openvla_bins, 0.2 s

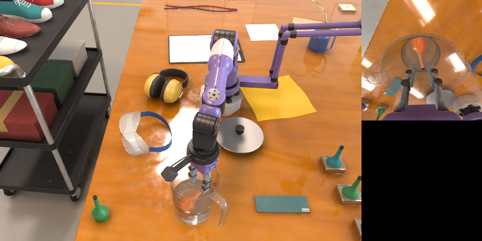R 44 151 778, -3 69 72, -65 -56 51, 28. Camera 762, 0 -71 -70

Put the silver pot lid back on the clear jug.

126 117 116 112 114 128 87
